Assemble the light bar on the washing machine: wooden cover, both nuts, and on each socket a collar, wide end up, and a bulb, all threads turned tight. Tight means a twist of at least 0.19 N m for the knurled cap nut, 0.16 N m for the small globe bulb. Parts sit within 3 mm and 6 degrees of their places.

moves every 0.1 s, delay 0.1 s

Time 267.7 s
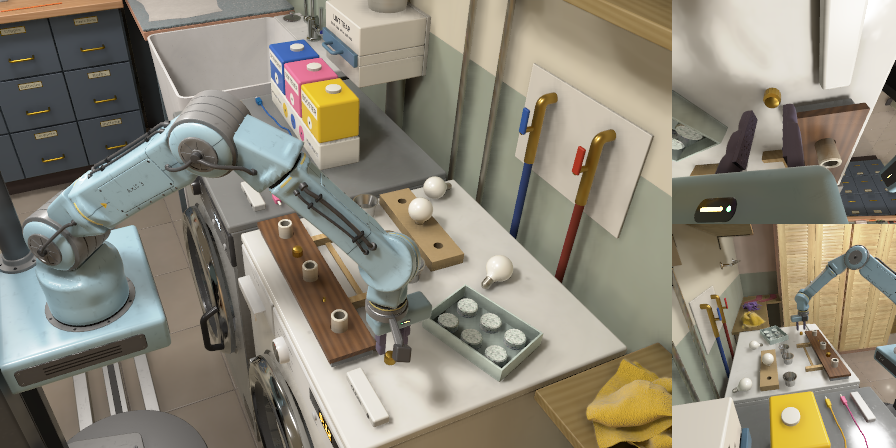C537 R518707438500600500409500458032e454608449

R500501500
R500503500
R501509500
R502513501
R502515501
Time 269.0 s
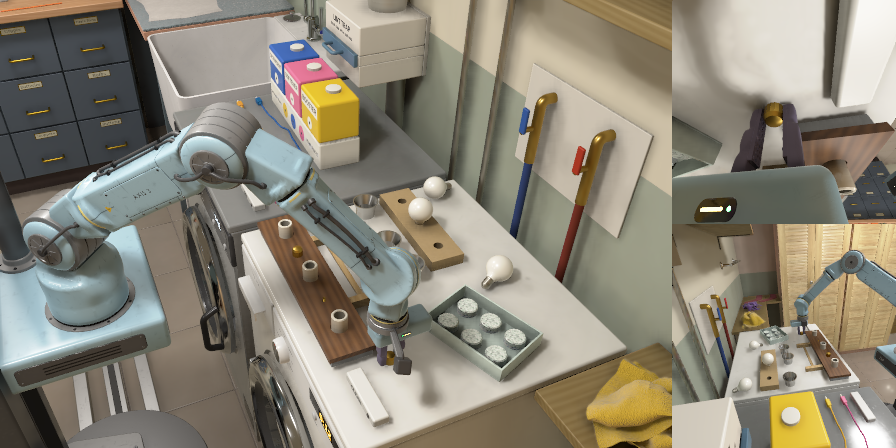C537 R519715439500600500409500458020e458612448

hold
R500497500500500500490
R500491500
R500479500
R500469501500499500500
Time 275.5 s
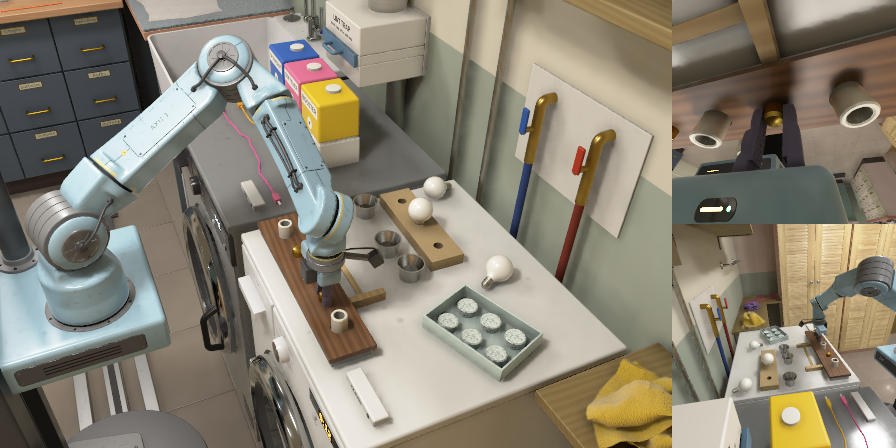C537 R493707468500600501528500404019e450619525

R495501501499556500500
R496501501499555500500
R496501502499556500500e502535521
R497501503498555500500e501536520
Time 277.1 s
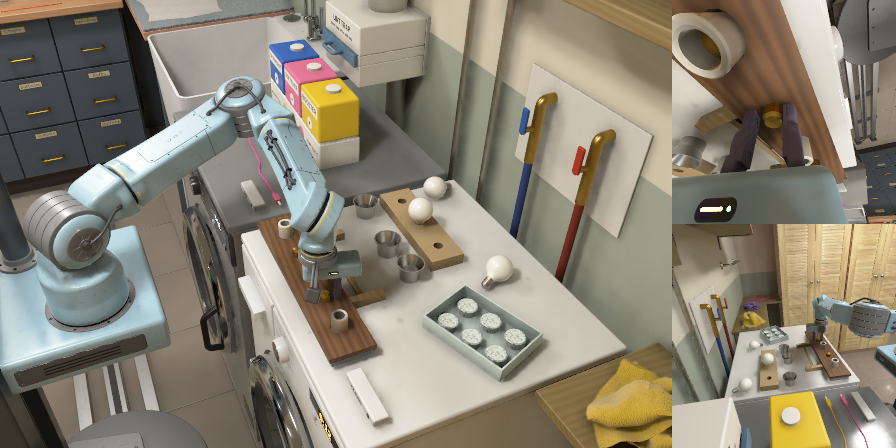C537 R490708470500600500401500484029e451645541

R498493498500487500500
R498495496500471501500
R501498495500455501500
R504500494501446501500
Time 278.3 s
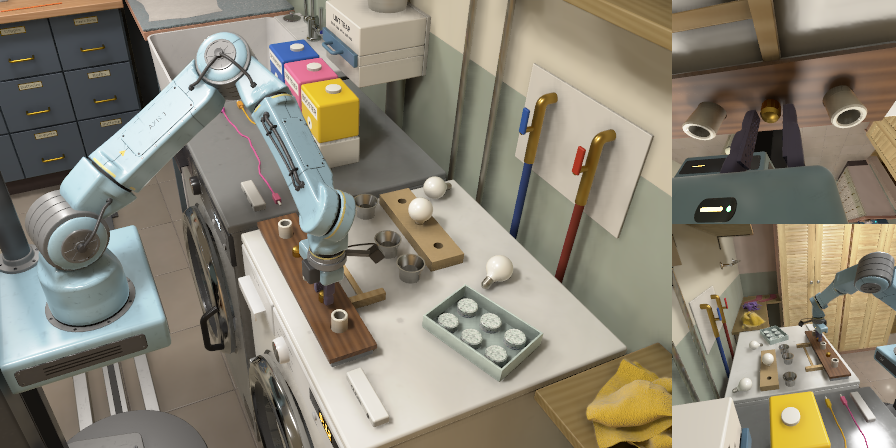C537 R494706467500600500556500417029e449615522

R504500505501444500500
R503500505501444501500
R502500506500444501500
R500500507500443500500
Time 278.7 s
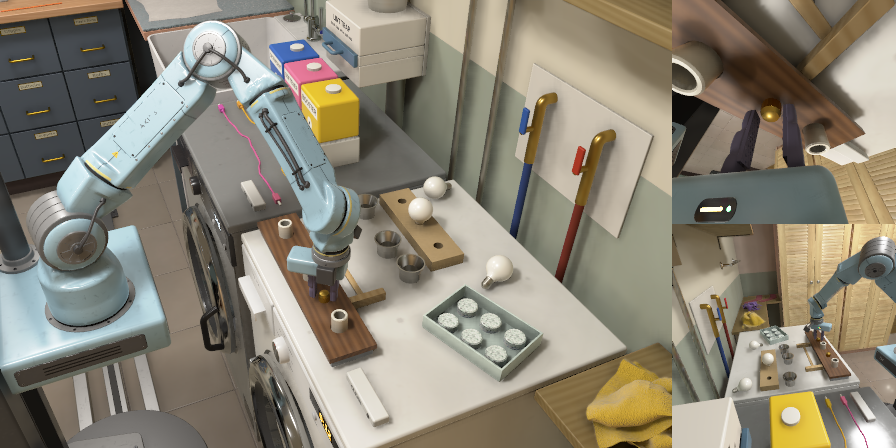C537 R496706470500600500599500487029e447606512

R498499507501443500500
R497499506501444501500e495487480
R497500506500443501500
R495501505500443500500
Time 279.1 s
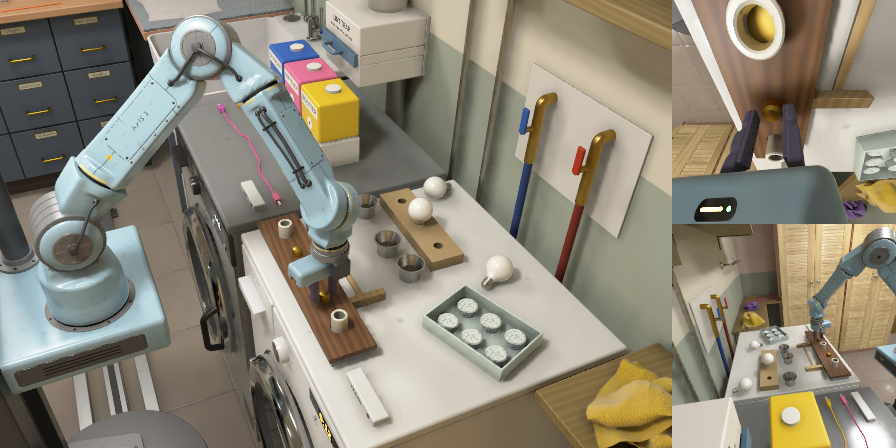C537 R495705472500600500575500566029e445598502

R494500503501444500500
R493500501501444500500
R494500501500443500500
R493499500500444500500
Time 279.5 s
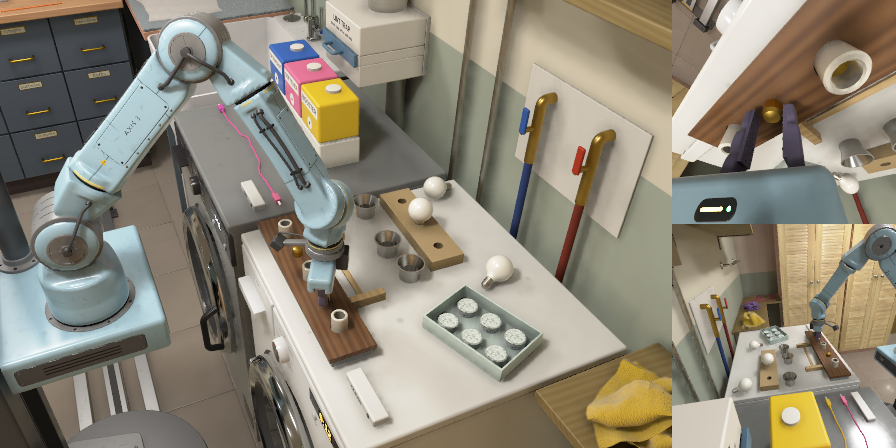C537 R492706473500600500500500600029e442594492

R494500499500445501500
R495500496501444500500
R495500495501443500500
R496500494500445500500e497497480
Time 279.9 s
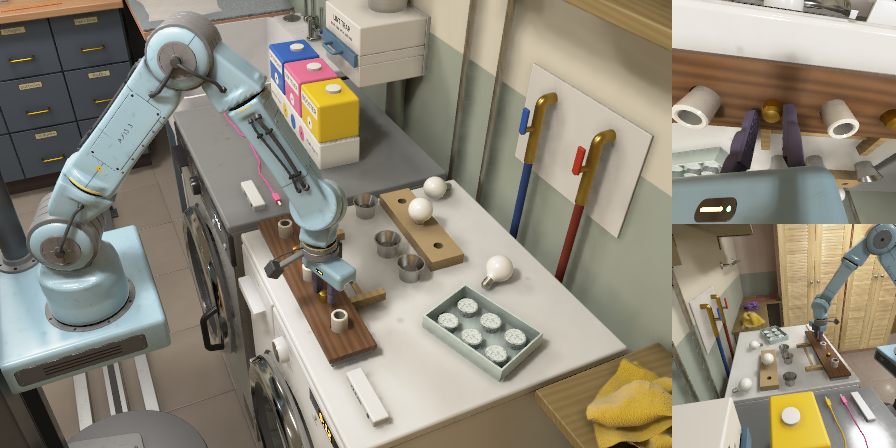C537 R490706472500600500425500567029e441591481

R497500495500446500500e498498481
R498500496501459500500e499499484
R500499496501473500483e499500488
R502500499500487500500e501501494
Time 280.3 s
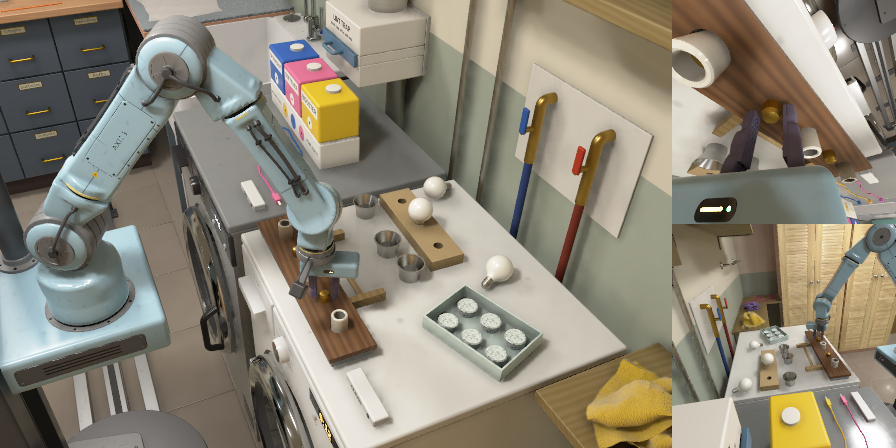C537 R489705470500600500400500503029e440590473

R503500500
R502500500
hold
hold
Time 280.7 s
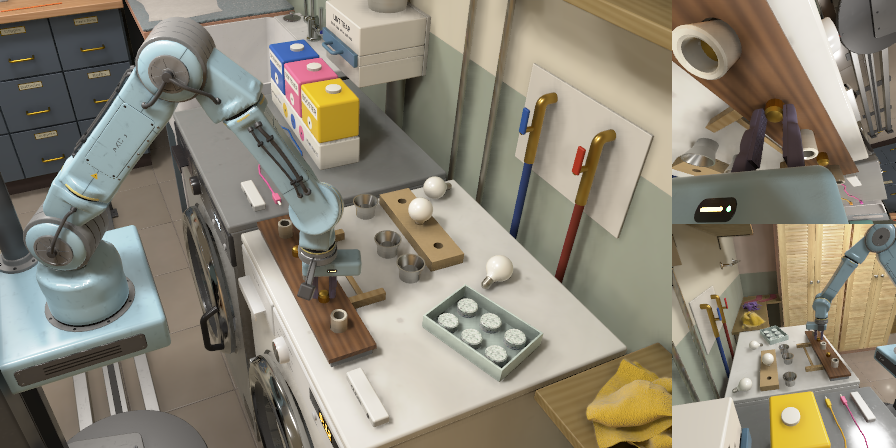C537 R489705470500600500400500496020e440590471

hold
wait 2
R500501501500509500500
R500501502500520500500
R501501503500535500500
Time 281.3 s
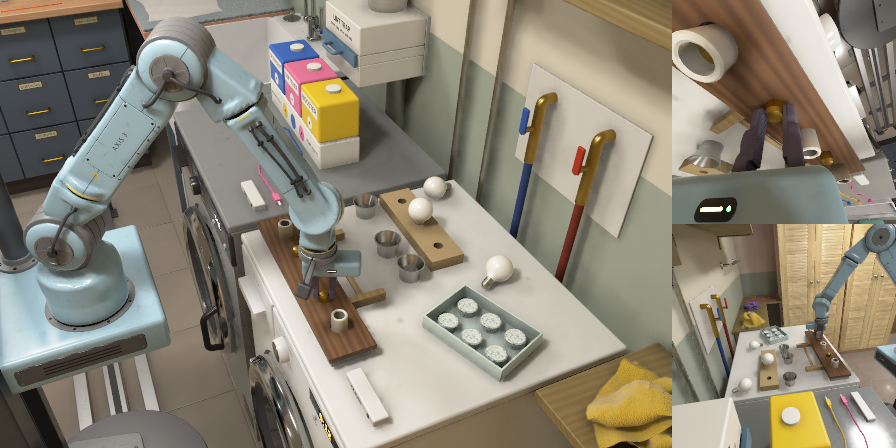C537 R490705470500600500400500506020e440590472

R501501504500548500500
R502501504499556500500
R503501503499557500500
R504501503499558500500
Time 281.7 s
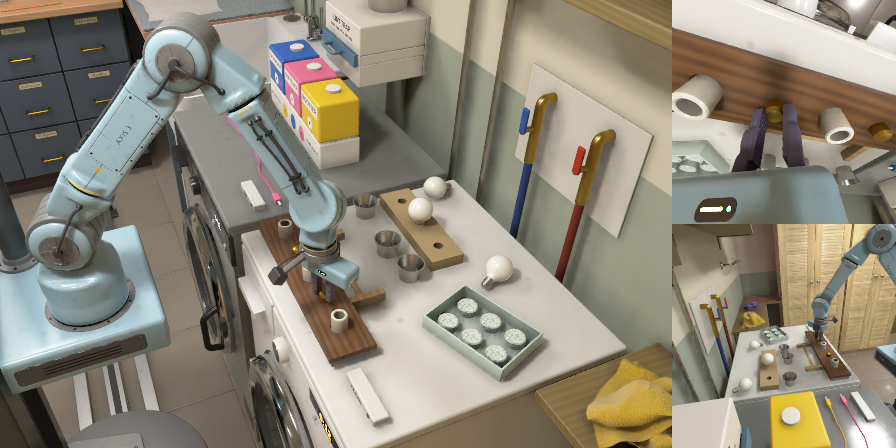C537 R490705472500600500428500570020e441590479

R505501502499556500500
R505501501499556500500e504508527
R505501500499557500500e505510527
R505501499499556500500e505510526
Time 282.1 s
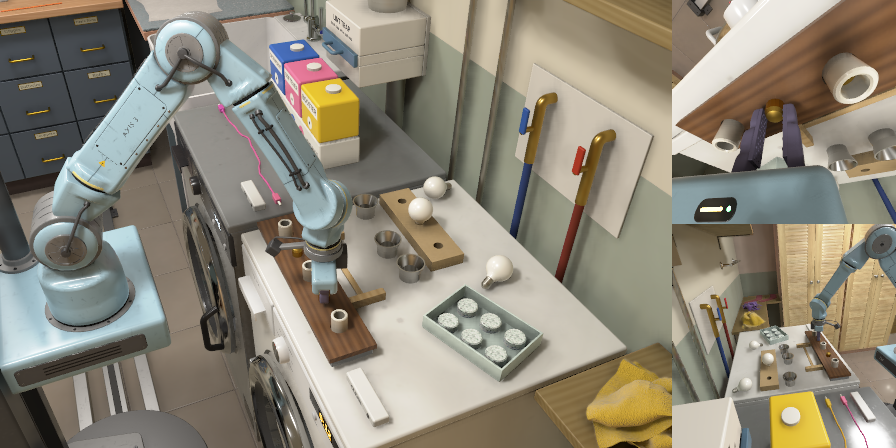C537 R492705473500600500505500600020e442593489

R505501498499557500500e505511525
R504501497499557500500e506513525
R504501496500557500500e506514525
R503501495500556500500
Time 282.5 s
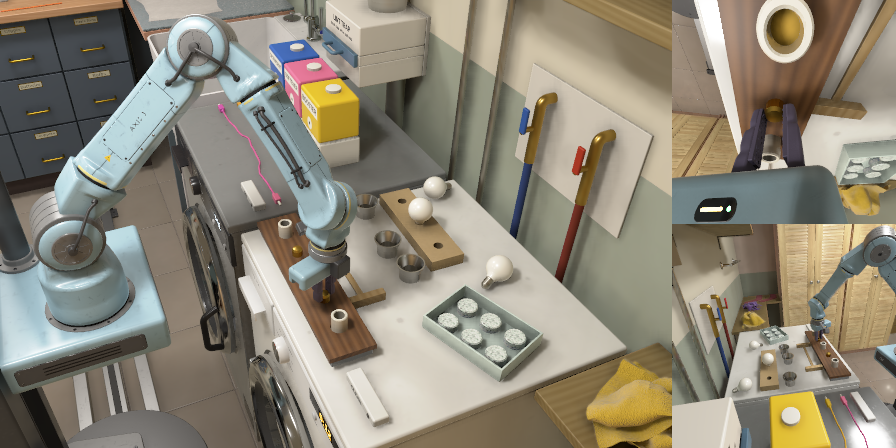C537 R494706472500600500578500562020e444597500

R502501495499556500500
R501501494499557500500
R499501495499556499500
R498501495499556499500
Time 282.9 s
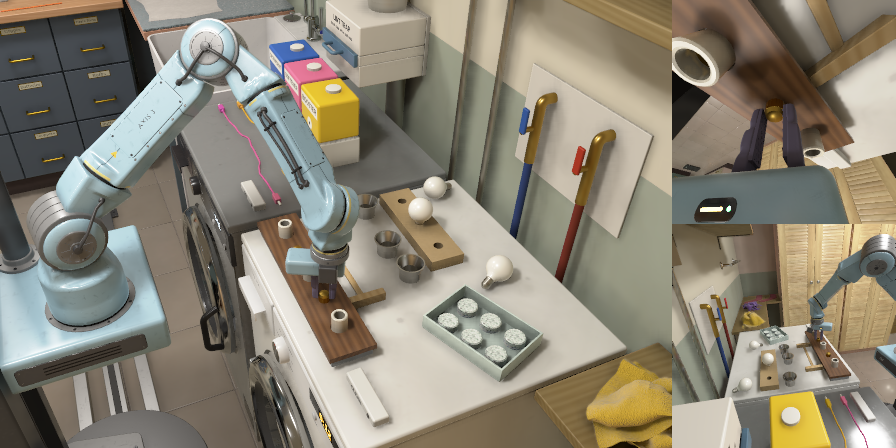C537 R495706470500600501598500482020e446604510

R497501495499556500500
R497501496499556500500
R496501497499556500500
R495501498499556499500e504528525
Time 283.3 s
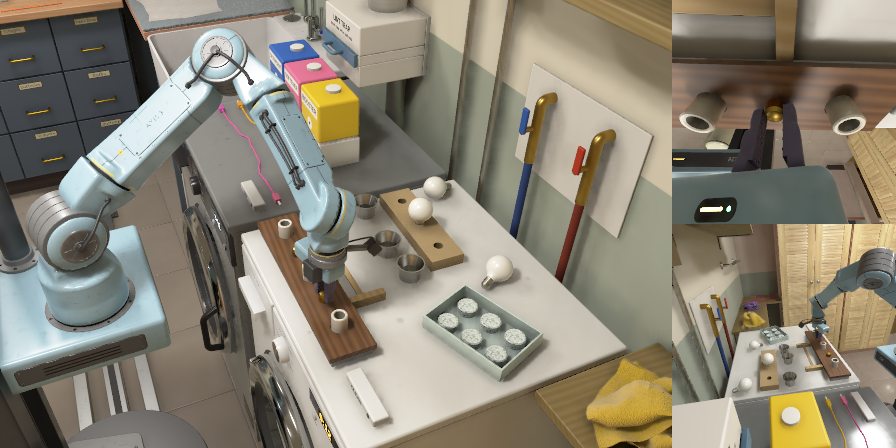C537 R494706468500600500553501415020e448612520

R495501498499557499500
R495501499499556500500
R495501501499557500500
R495501502499558500500
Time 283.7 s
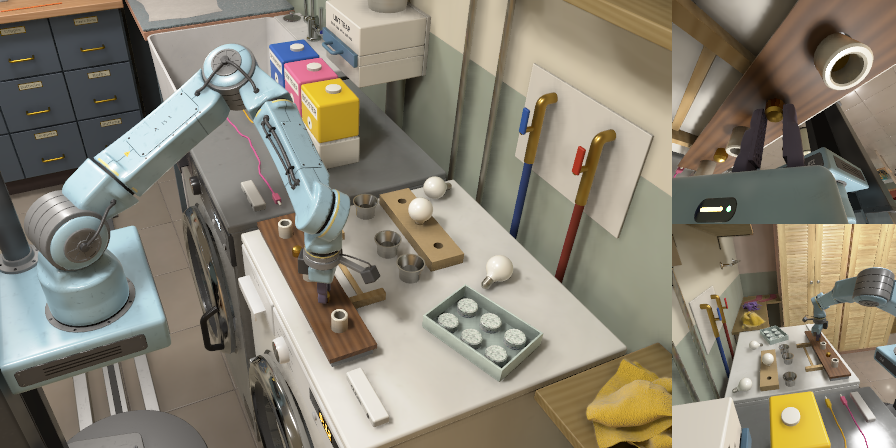C537 R492706468500600501471501404020e450624530

R496501502499557500500
R496501503499556500500
R497501503499553500500
R498501503499542500500e502532513
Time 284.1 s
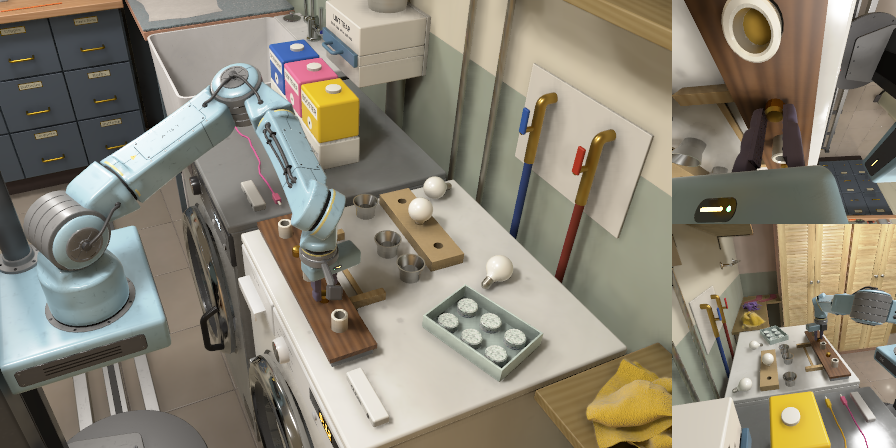C537 R490706470500600501409501458020e450637538

R499501502499527500500e503533510
R499501501499513500500
hold
hold
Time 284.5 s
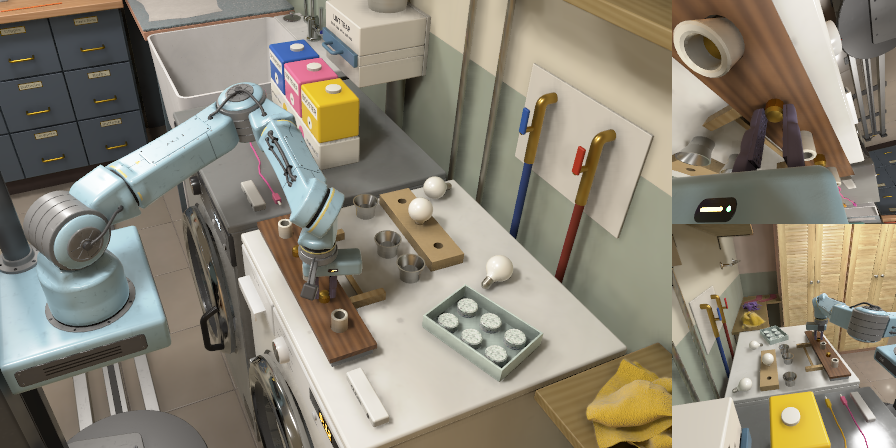C537 R490706470501600500400501492020e451648542

R500501500500500501510
R500501500500500501509
hold
hold
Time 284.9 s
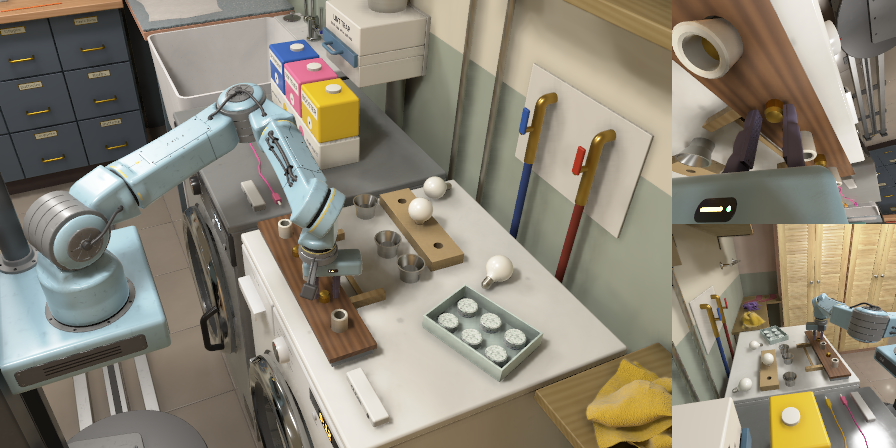C537 R490706470500600500400500492029e451649542

R500500500500499500500
R499500499500494500500
R497499498501485500500
R498499496501468500500
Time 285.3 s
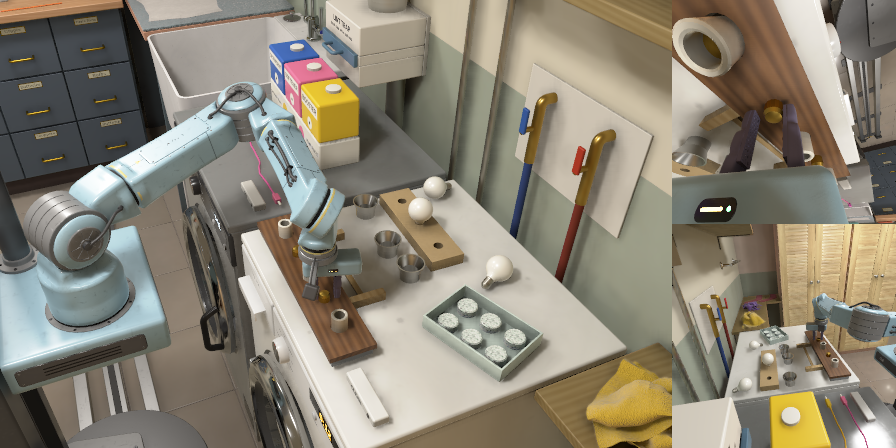C537 R489706470500600500401500485029e451648542

R501500495500452500500
R503500495500444500500e500472486
R505499495501442501500
R506500495501441501500
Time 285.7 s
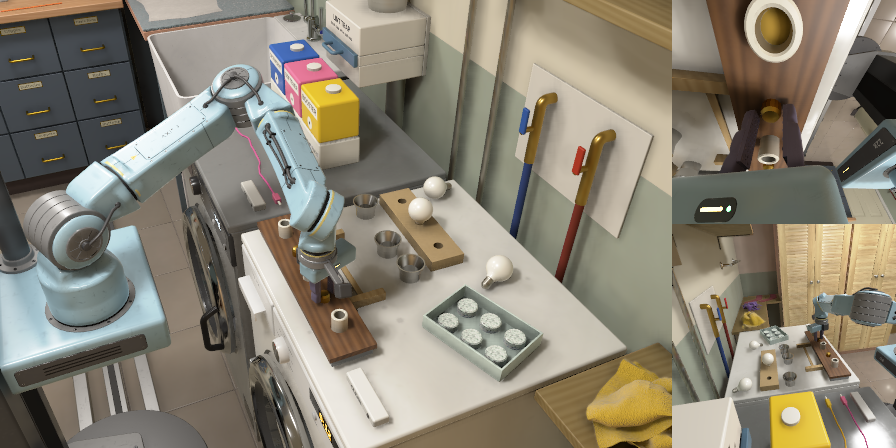C537 R490706468500600500435500424029e451637538

R506500497500441500500
R507499499500440500500
R507499500501441500500
R507500501501441501500
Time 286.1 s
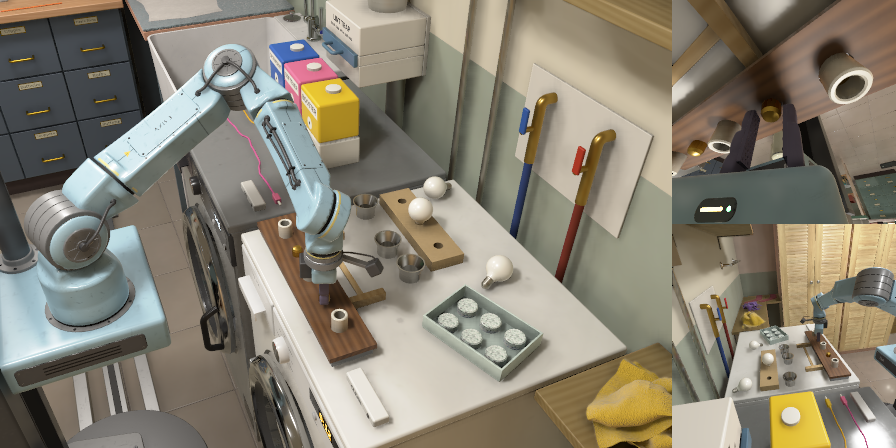C537 R493706467500600500517500402029e450624529

R506500504500441501500e496476480
R505500505500442500500e495478481
R504500505501441500500e495478478
R503500506501441501500
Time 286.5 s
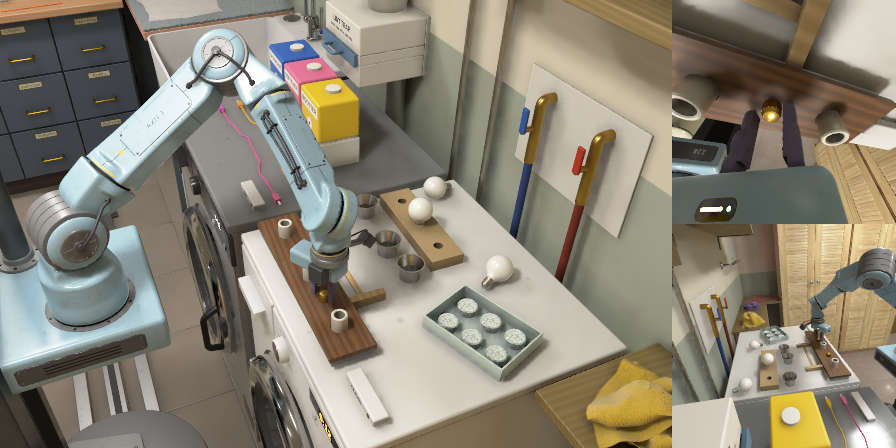C537 R495706469500600500587499451029e448613520

R502500507500441501500
R500499507500442501500
R498499506501442500500
R497500506501441500500
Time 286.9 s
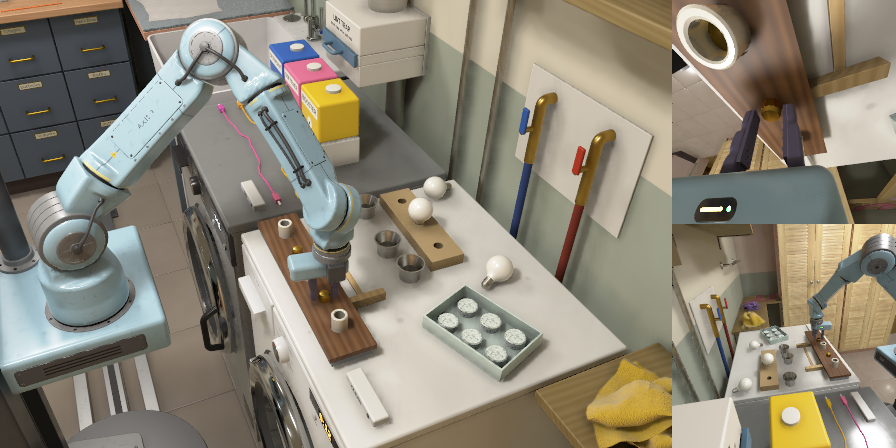C537 R495706471500600500594500535029e446604510

R496500506500441501500
R494500505500442501500
R493500503501441500500e495488478
R493500501501441500500e495489477
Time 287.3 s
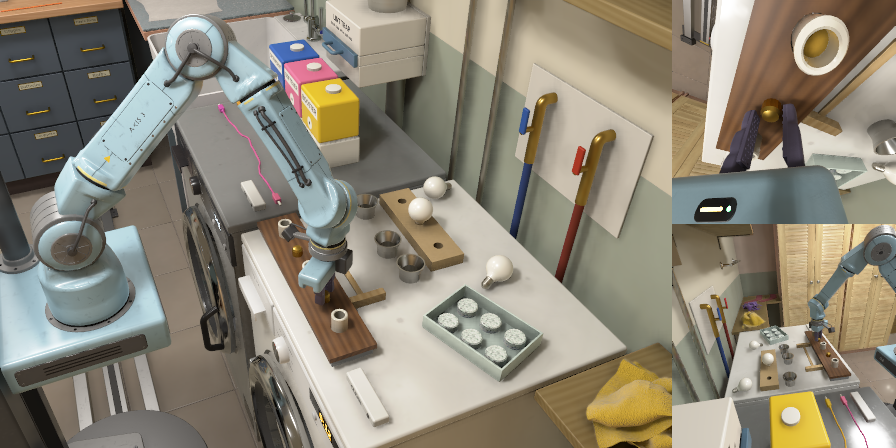C537 R493706473500600500532500595029e443596499

R493500501500442500500e495490476
R493500499500441500500
R493499497501442500500
R495500495501442501500
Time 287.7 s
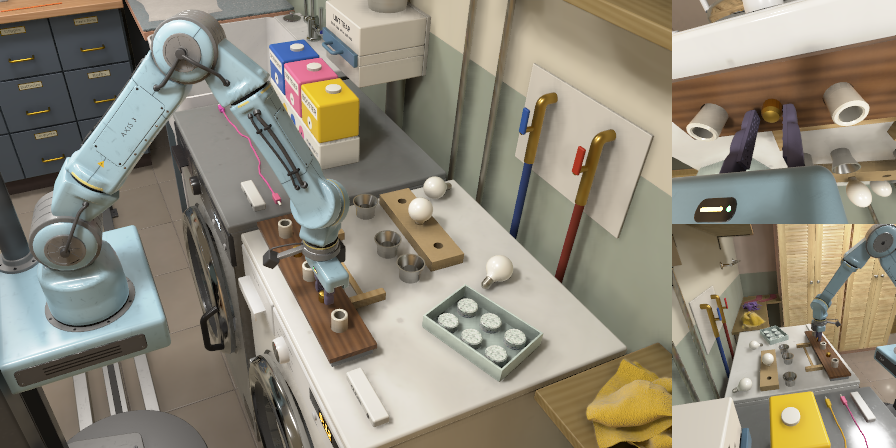C537 R490706473500600500448500585029e441592488

R495500494500444500500
R497500496500457500500
R499500498500472500483
R502500498500486500500
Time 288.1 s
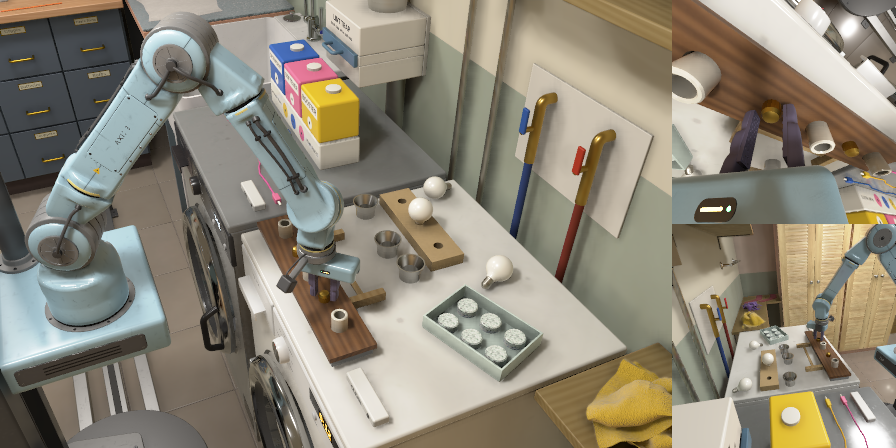C537 R489706471500600500404500529029e440590478

R503500499
R502500499
hold
hold
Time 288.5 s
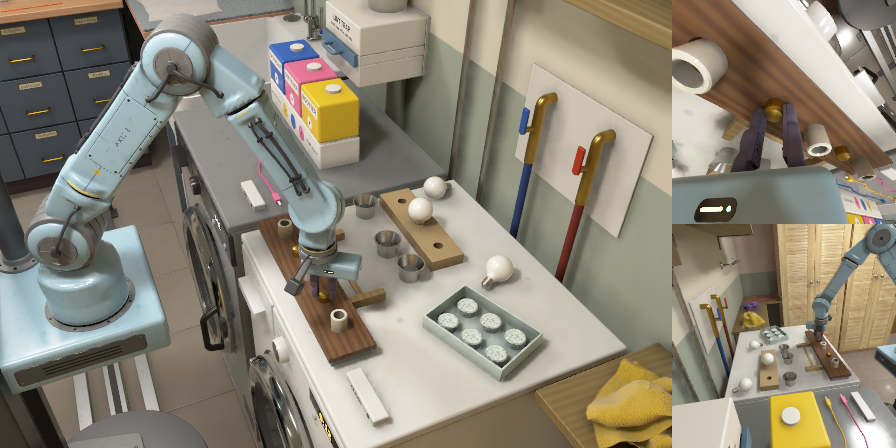C537 R490706471500600500402500521020e441590476

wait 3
R501500500500510500500
R501500501500522500500
R502501502500538500500
R503501503500552500500e503504525
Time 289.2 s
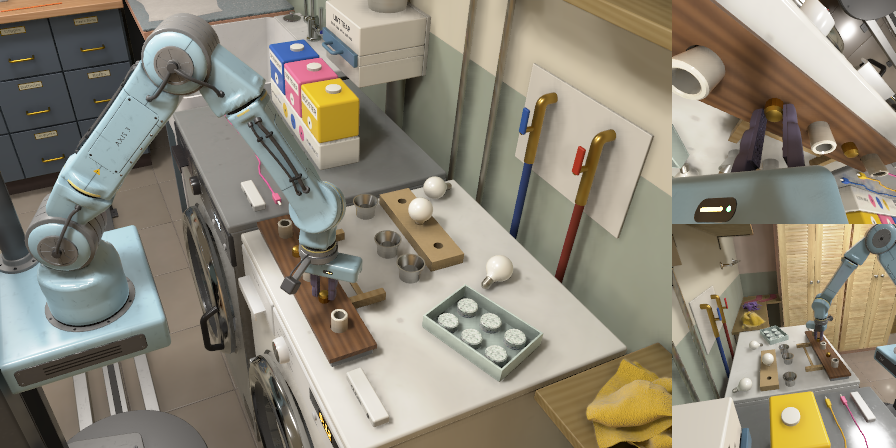C537 R490706471500600500406500535020e441590478

R504501503499558500500
R505501502499559500500
R505501501499560500500
R505501500499559500500
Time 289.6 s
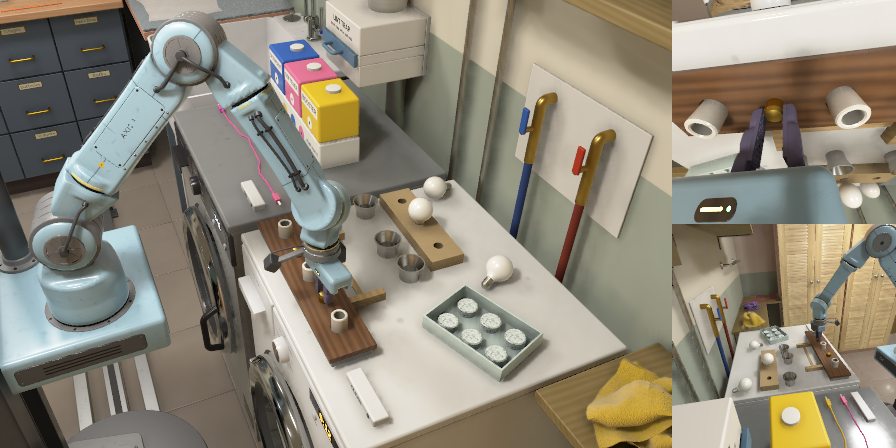C537 R491706473500600501460499592020e442592488

R505501498499559500500
R505501497499559500500
R504501496498559500500
R504501496498559500500e506517530
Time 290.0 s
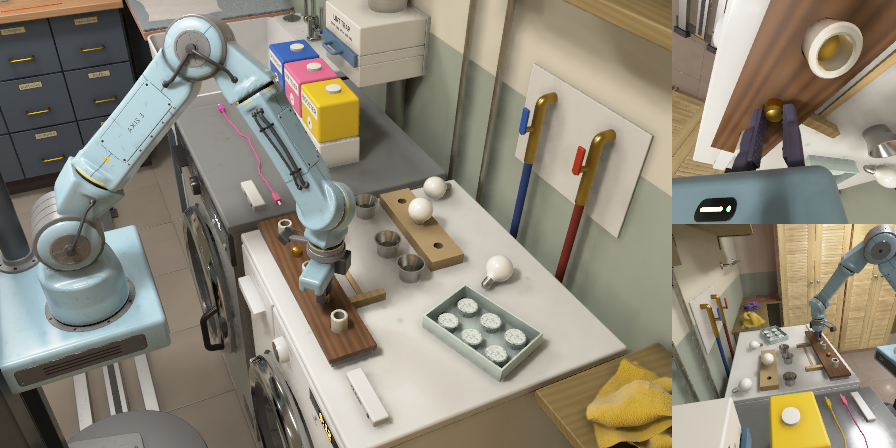C537 R493706472500600501545499589020e444596498

R503501495499559500500e506519530
R502501494499559500500
R500501494499559500500
R499501494499559500500
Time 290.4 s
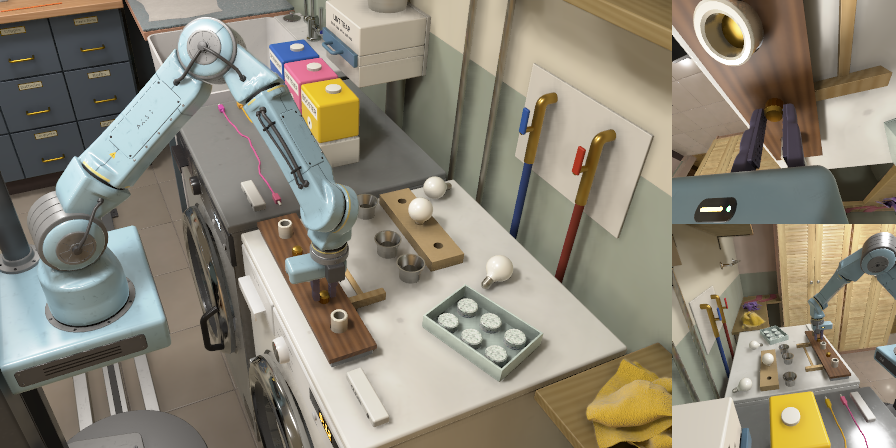C537 R495706471500600500597500522020e446604510

R498501495499560499500
R497501495499559499500
R496501496499559500500
R495501497499558500500
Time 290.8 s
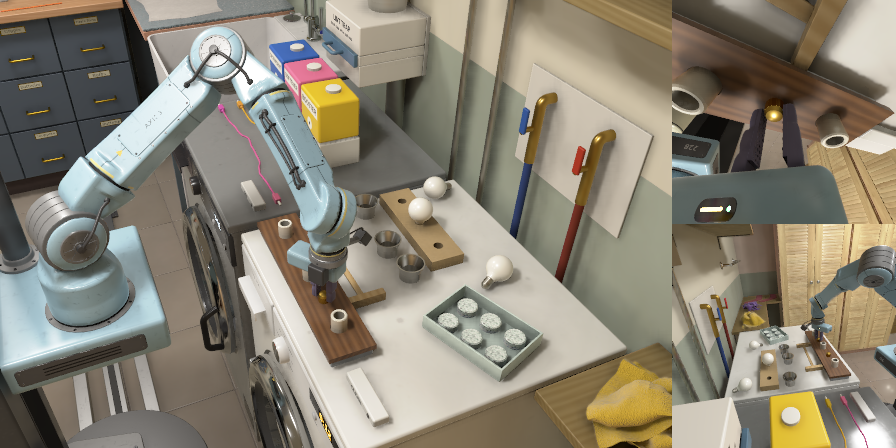C537 R494706469500600500579500439020e448612520

R495501498499558499500e505530525
R495501499499559499500
R495501500499559500500
R495501502499559500500
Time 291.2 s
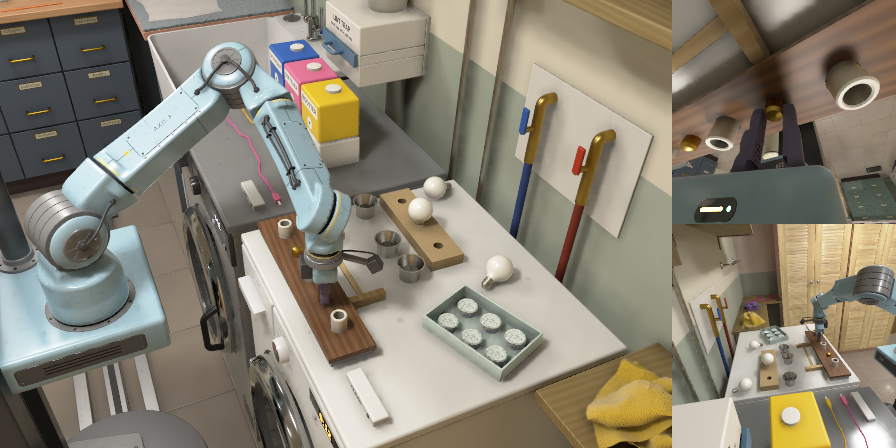C537 R492706468500600501504501400020e450624530

R496501503498558500500
R496501504498559500500
R497501504499558500500
R498501504499556499500
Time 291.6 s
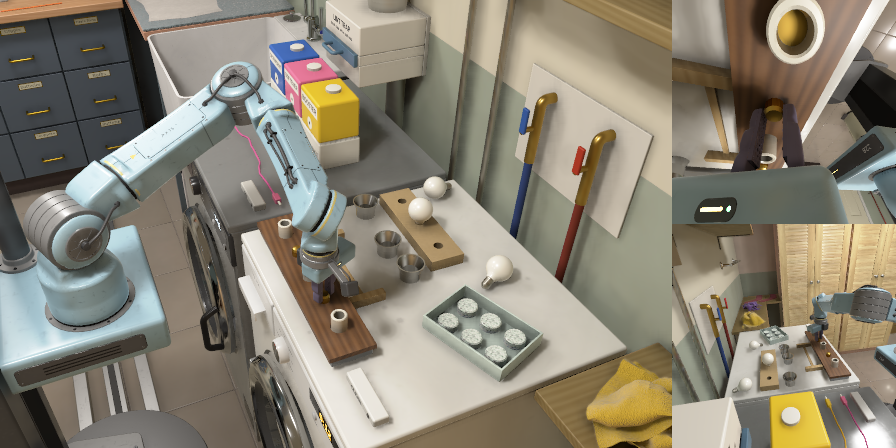C537 R490706469500600500426500432020e451637538

R499501503499543500500e502534511
R500501502499529500500e503535508
R500501501499514500500
hold
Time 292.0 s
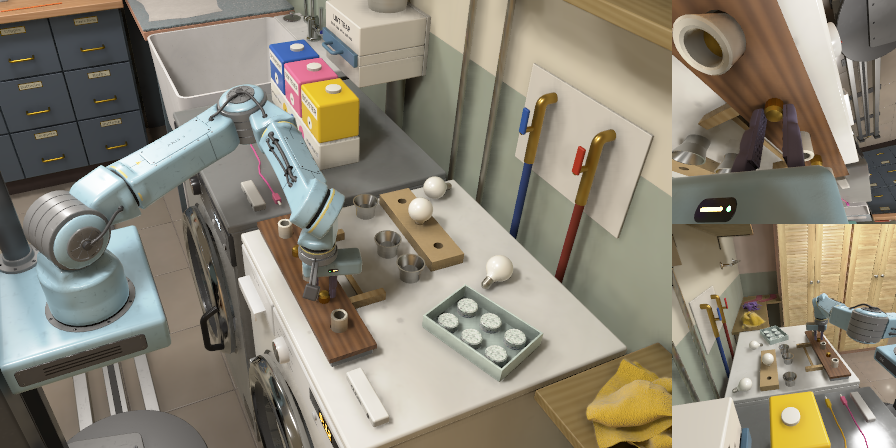C537 R490706471500600500400500491020e452651542

hold
R500501500500500500500
hold
R500501500500500500510
R500501500500500500509
hold
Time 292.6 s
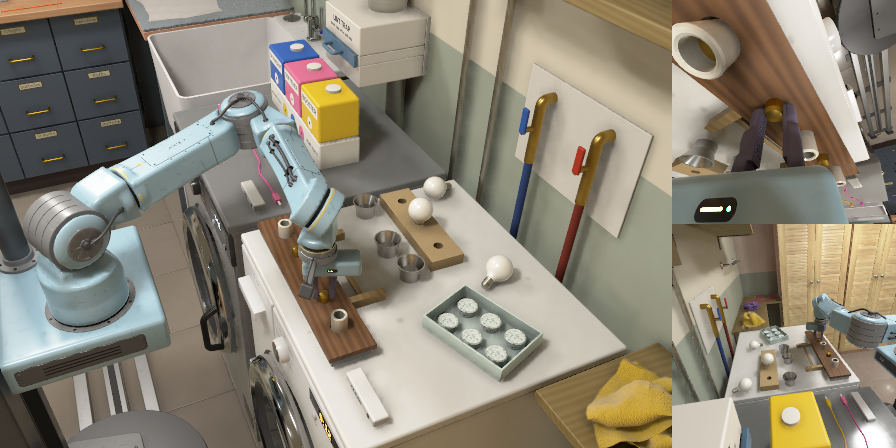C537 R490706471500600500400500495022e452653543

hold
R500500499500496500500
R498499498500491500500
R497499496501478500500
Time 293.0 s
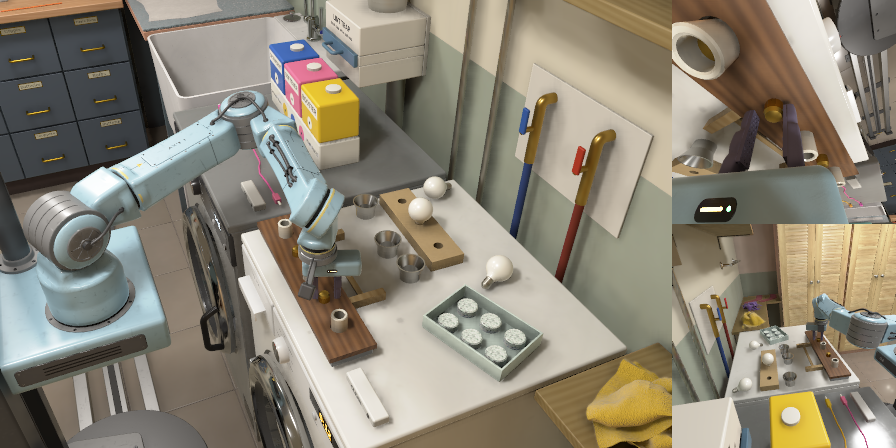C537 R489706471500600500400500493030e452653543

R499499494501460500500
R502500494500449501500e500471489
R504500495500445501500e500472488
R505500495501443500500e500470486
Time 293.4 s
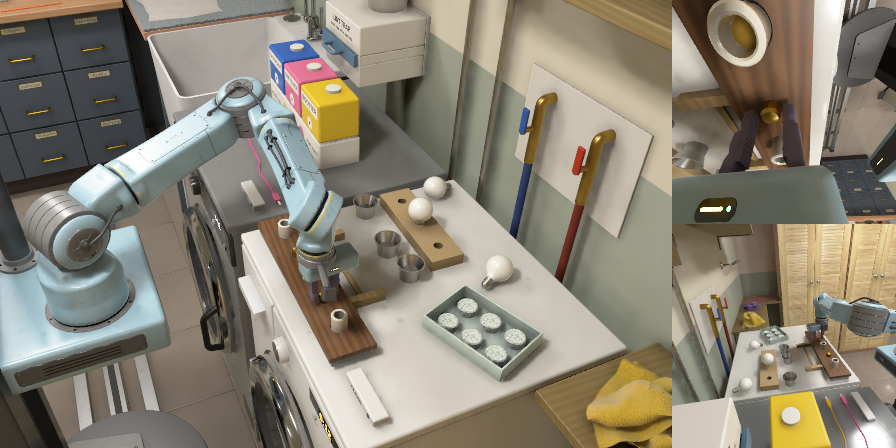C537 R489706468500600500417500444030e452643540

R506499495501441500500
R506499498500442500500
R507500500500442501500
R507500501500443501500
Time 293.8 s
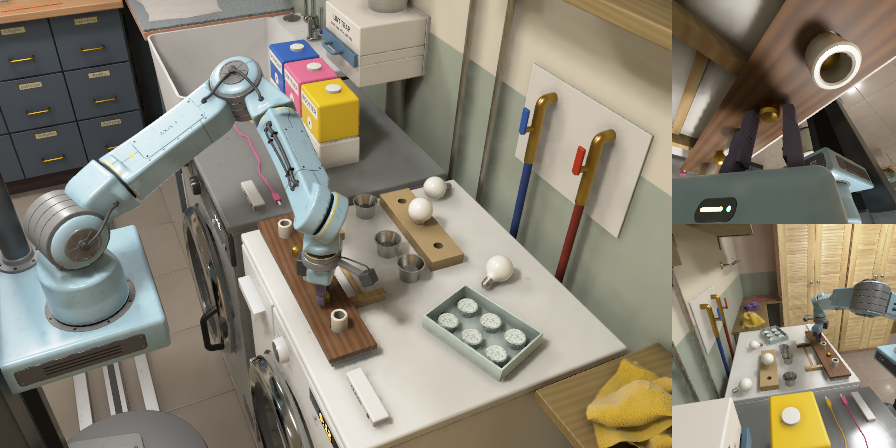C537 R492706467500600500489500401030e451630533

R507500502501443501500
R506499503501442500500
R505500504501442500500e495476481
R504500506500443501500
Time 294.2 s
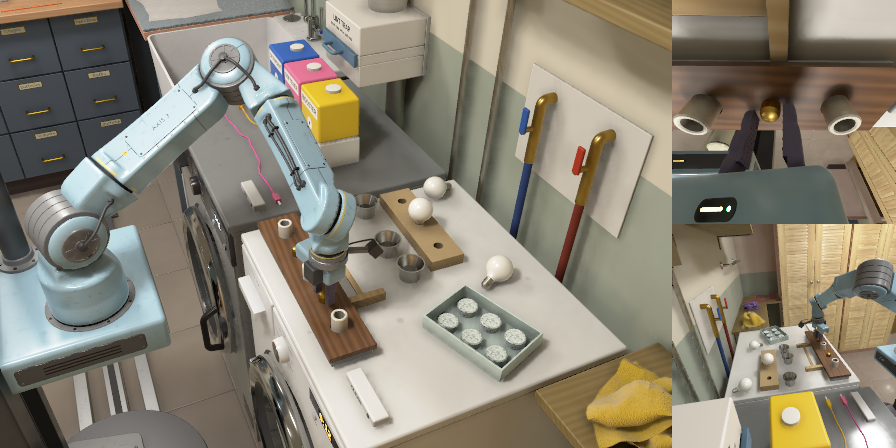C537 R495706468500600500568500427030e450617524

R503500507500443501500
R501499506501442500500
R500499506501443500500
R499500507500443501500
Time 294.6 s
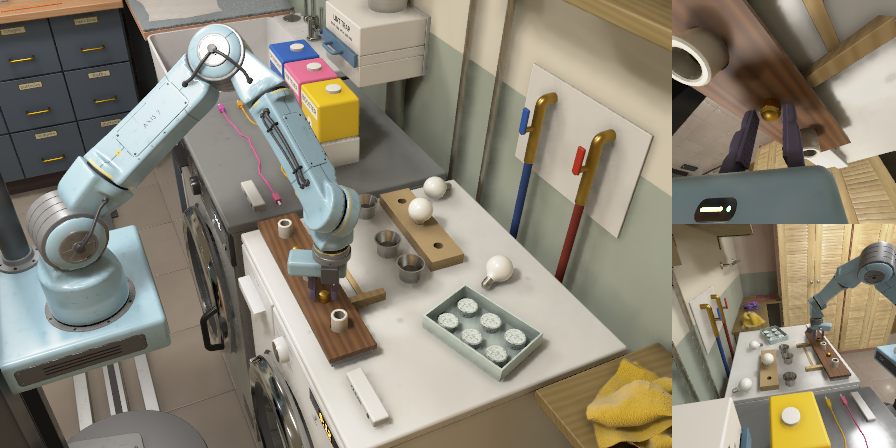C537 R496706470500600500600500505030e447607515

R497500507500443501500e494484480
R495500505501443500500e494484479
R494500504501443500500e494485476
R493500503500443500500
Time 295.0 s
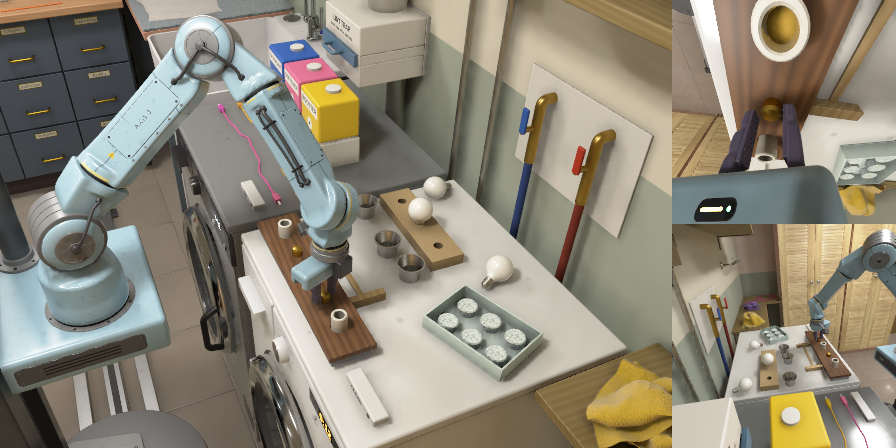C537 R494706473500600500562500579030e445600505

R493500502500443500500
R493500501500442501500
R493500499500442501500
R494500497501443500500
